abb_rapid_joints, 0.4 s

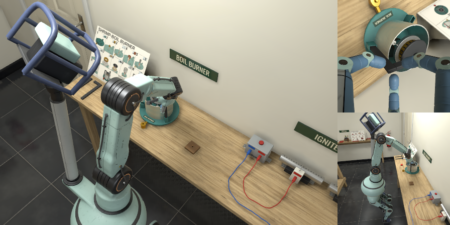R joints -3 3 119 40 41 -63, 429 128 184, 24 44 -87, 75 49 45, 30, tips 0 -23 132, 20 12 132, -20 12 133. Torso joints 254. Base. Camera -353 -553 1330, 50 41 -76, 63 -77 0
MoveAbsJ [-2.8,2.7,118.6,40.1,40.7,-62.6], vmax, fine, tool0;
g_MoveTo 30.2;
Set_thumb [0.0,-23.2,132.5];
Set_index [19.7,11.8,132.2];
Set_middle [-19.7,11.9,132.6];
Set_torso [254.0];
Set_base [0.0,0.0,0.0];

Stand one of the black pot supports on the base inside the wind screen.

MoveAbsJ [-3.6,5.5,112.2,31.9,48.2,-79.1], vmax, fine, tool0;
g_MoveTo 30.9;
Set_thumb [0.0,-23.1,132.4];
Set_index [19.7,12.0,132.2];
Set_middle [-19.8,12.1,132.7];
Set_base [0.0,-0.1,0.0];
